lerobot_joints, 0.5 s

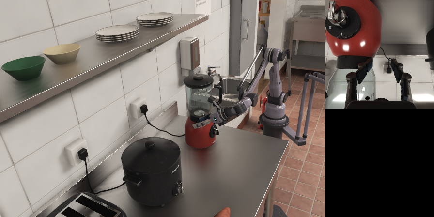R joints -39 23 117 -58 85 -93, 514 162 1071, 60 -60 -53, 71 70 0, 62. Camera 887 1356 1820, -14 -87 -47, -97 21 -9
{"j1.pos": -39.3, "j2.pos": 23.4, "j3.pos": 116.9, "j4.pos": -58.1, "j5.pos": 85.4, "j6.pos": -92.6, "grip.pos": 58}

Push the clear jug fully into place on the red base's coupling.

{"j1.pos": -39.1, "j2.pos": 22.9, "j3.pos": 117.2, "j4.pos": -58.2, "j5.pos": 85.1, "j6.pos": -92.7, "grip.pos": 57}
